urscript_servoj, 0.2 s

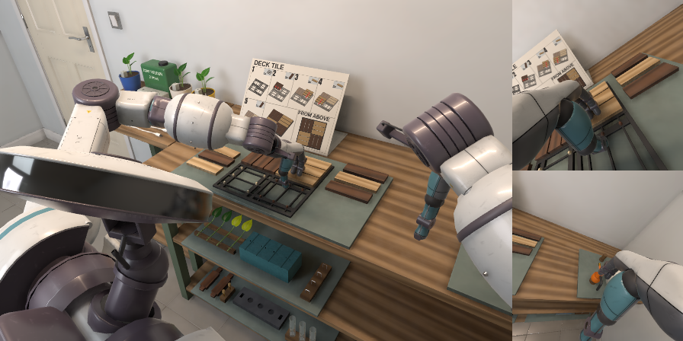R joints 135 61 -65 125 -105 105 -109, 644 -265 277, 0 0 -100, 97 -26 0, 119, tips 21 -14 152, 30 130 154, 6 130 155. L joints 147 54 -115 115 56 -66 80, 792 231 49, 7 1 -100, -98 -16 -7, 51, tips 21 -22 153, 30 -93 154, 6 -93 154. Torso joints 269. Base. Camera 56 -382 753, 56 59 -57, 70 -72 -6
servoj([2.3604, 1.0715, -1.1358, 2.1765, -1.8355, 1.8373, -1.9013]) # right
rq_move(0) # right
set_thumb([0.021, -0.014, 0.152]) # right
set_index([0.030, 0.130, 0.154]) # right
set_middle([0.006, 0.130, 0.155]) # right
servoj([2.5650, 0.9369, -1.9990, 2.0004, 0.9788, -1.1465, 1.4023]) # left
rq_move(146) # left
set_thumb([0.021, -0.022, 0.153]) # left
set_index([0.030, -0.093, 0.154]) # left
set_middle([0.006, -0.093, 0.154]) # left
set_torso([0.269])
set_base([0.000, 0.000, 0.0000])

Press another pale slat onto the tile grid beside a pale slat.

servoj([2.3599, 1.0705, -1.1365, 2.1751, -1.8363, 1.8370, -1.9020]) # right
servoj([2.5625, 0.9351, -2.0001, 1.9965, 0.9850, -1.1455, 1.3988]) # left
set_index([0.030, -0.094, 0.155]) # left
set_base([0.000, 0.000, -0.0001])
